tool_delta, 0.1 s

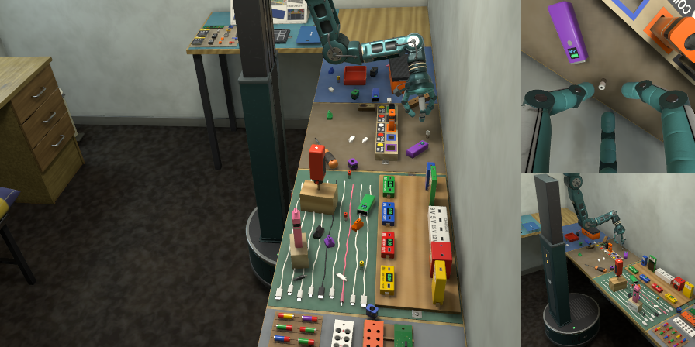R 456 1048 1627, 10 99 -7, 7 6 100, 39, tips 0 -28 153, 24 14 152, -24 14 152. Base. Camera 1148, -6 61 79, 99 10 0

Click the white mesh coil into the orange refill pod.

R477497522500498495501t500501500i500500501m500500500 B500500500
